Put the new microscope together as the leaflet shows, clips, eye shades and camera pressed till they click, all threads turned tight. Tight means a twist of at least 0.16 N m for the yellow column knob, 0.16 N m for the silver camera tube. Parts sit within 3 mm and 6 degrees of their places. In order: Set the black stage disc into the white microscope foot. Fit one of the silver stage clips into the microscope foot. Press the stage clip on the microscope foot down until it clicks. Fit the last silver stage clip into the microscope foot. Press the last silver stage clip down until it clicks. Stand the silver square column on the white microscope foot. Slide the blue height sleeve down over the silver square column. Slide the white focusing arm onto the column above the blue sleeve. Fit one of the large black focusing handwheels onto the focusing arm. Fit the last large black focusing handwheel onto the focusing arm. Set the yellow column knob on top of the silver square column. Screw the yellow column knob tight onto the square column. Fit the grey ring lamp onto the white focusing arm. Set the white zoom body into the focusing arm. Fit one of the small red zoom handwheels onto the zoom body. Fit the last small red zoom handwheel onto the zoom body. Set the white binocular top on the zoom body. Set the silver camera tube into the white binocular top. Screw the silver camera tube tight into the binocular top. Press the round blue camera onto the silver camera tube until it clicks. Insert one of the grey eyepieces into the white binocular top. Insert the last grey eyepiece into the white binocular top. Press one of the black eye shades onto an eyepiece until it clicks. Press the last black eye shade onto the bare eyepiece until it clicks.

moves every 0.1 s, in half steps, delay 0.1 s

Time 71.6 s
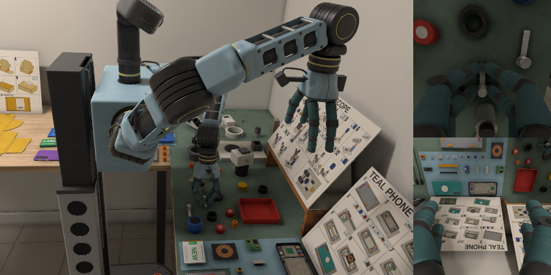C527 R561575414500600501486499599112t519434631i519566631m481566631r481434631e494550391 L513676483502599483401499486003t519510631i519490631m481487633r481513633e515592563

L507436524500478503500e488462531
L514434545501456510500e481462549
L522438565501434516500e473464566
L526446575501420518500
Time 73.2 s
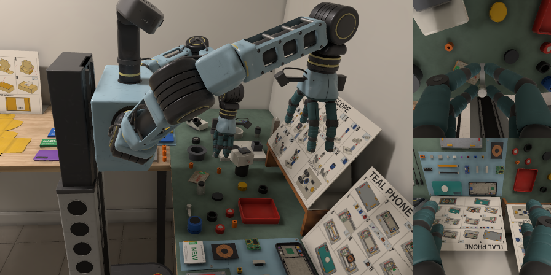C527 R561575414500600501486499599112t519434631i519566631m481566631r481434631e494550391 L526649518492599488521490403003t519510631i519490631m481487633r481513633e498578592

L518480555513412516500
L519484557513410516500
L519488557515410516500e482486513
L519492557515412516500e483488511
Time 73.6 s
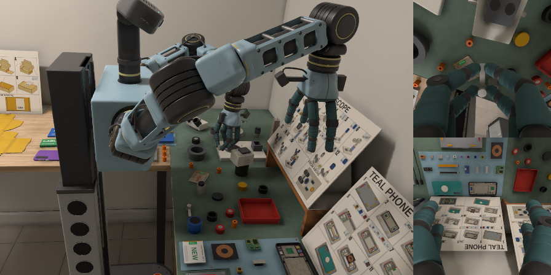C527 R561575414500600501486499599112t519434631i519566631m481566631r481434631e494550391 L529646527489599489565499424003t519510631i519490631m481488633r481513633e494576595

L521496555515412516500e486488508
L519500557517412514500e487492507
L519502557517412514500e490496507
L521506558518412513500e491496506
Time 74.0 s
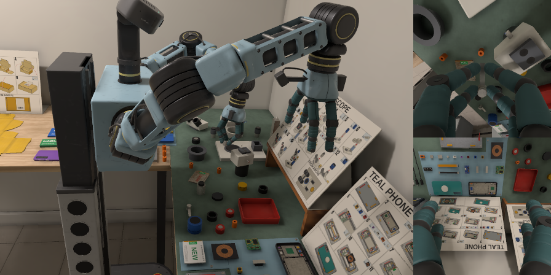C527 R561575414500600501486499599112t519434631i519566631m481566631r481434631e494550391 L532646536485598491593511465003t519510631i519490631m481488633r481513633e491575597

L521508558518412513500e493496504
L521512558518412513500
L521514558520412511500
L521514558520412511500
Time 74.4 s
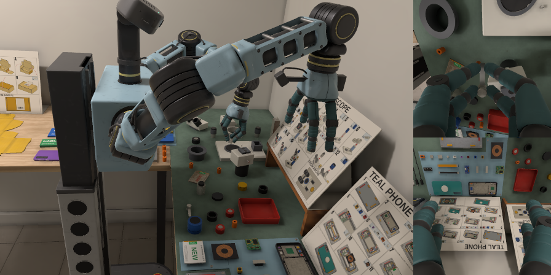C527 R561575414500600500486499599112t519434631i519566631m481566631r481434631e494550391 L536647545481598492597520514003t519510631i519490631m481488633r481513633e490574598

L521518558521412510500e499512507
L521520561523412512500e503518506
L521524561523412512500e504526507
L521526564524412510500e503528509
